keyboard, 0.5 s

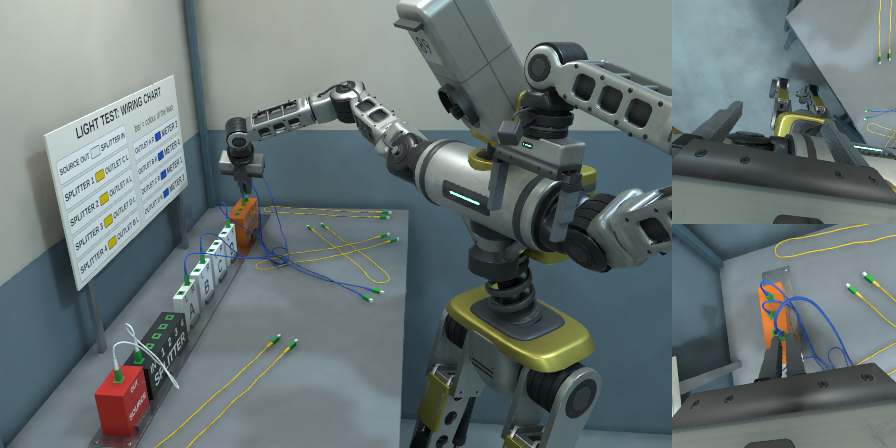R -263 561 1592, -5 87 49, 99 9 -6, 7. L 258 339 809, -10 100 0, -50 -5 86, 110. Base. Camera 726, -1 39 92, 100 3 0

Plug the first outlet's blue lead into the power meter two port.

R> a23 f30 w13 i8 e3 l6 x7
